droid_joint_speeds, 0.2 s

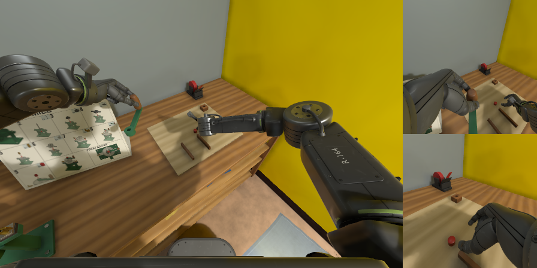R joints 85 14 -114 82 34 -61 146, 639 5 87, 34 43 -84, 78 -63 0, 23, tips 12 14 104, 12 64 105, 5 36 62, -9 34 55, -18 32 50. L joints 104 77 -87 132 71 -59 98, 484 203 348, 23 -60 -76, -94 -35 0, 8, tips 13 -25 104, 13 -54 105, 6 -38 52, -9 -36 47, -18 -35 43. Torso joints 731. Base. Head 0 49. Camera 135 4 598, 66 0 -75, 0 -100 0

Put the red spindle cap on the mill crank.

[-0.41, -0.26, 0.20, -0.60, -0.20, 0.12, -0.17, 0.71, 0.000, 0.000, 0.000, 0.000, 0.000, 0.000, 0.000, 0.000, 0.000, 0.000, 0.000, 0.000, 0.000, 0.000, 0.000, -0.01, 0.00, -0.01, 0.00, -0.01, 0.01, 0.00, 1.00, 0.000, 0.000, 0.000, 0.000, 0.000, 0.000, 0.000, 0.000, 0.000, 0.000, 0.000, 0.000, 0.000, 0.000, 0.000, 0.003, 0.000, 0.000, 0.00, 0.00, 0.00]
